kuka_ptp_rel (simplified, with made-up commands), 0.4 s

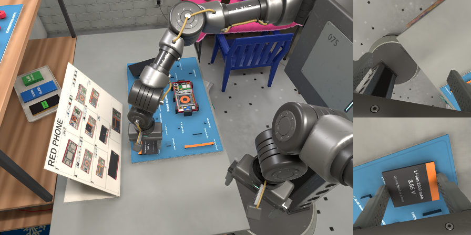R joints 89 5 -124 62 -59 14 -108, 614 -132 29, 0 0 -100, 98 -18 0, 70. L joints 123 27 -117 133 -62 15 -132, 402 189 245, 0 0 -100, 59 -81 0, 110. Torso joints 758. Base. Camera 623 349 836, -14 -58 -80, -97 23 0

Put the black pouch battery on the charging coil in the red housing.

R: PTP_REL {A1 1.77, A2 1.82, A3 1.55, A4 3.81, A5 -1.55, A6 -0.93, A7 2.96}
R: GRIP(68.6)
L: PTP_REL {A1 0.02, A2 -0.04, A3 0.03, A4 0.05, A5 0.01, A6 0.00, A7 0.09}
